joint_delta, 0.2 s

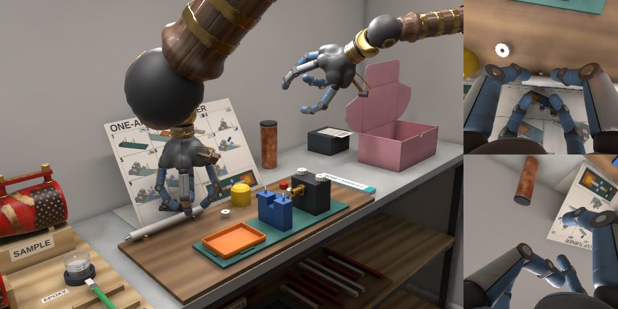R joints 79 63 -119 125 6 -48 0, 679 -238 293, 79 21 -57, 5 91 41, 6, tips 0 35 122, 62 0 179, 0 60 179, -63 0 179. L joints 37 45 -84 74 45 -83 -1, 700 168 60, 0 0 -100, -78 62 0, 55, tips 0 37 179, 37 0 179, 0 -37 179, -37 0 179. Torso joints 563. Base. Camera -145 686 515, 74 -59 -32, -63 -77 -5

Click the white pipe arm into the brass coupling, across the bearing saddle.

R500500500500500500500501t500500500i501500501m500501500r500500500 L493492501476494521491499t500500500i500500500m500500500r500500500 B500500500
